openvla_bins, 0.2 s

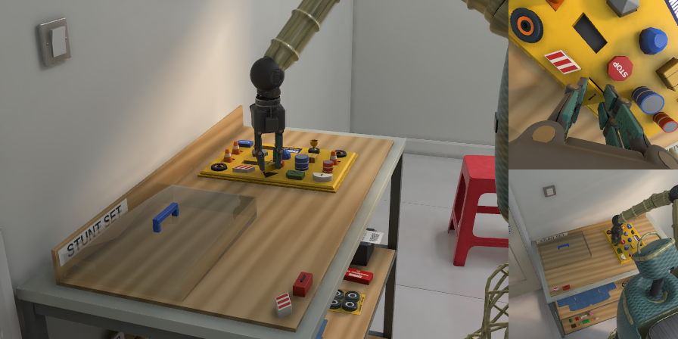R 39 -24 1762, 2 93 38, 99 -9 15, 29. Camera 1512, -3 -92 -38

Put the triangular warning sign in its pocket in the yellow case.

129 130 128 128 128 128 47
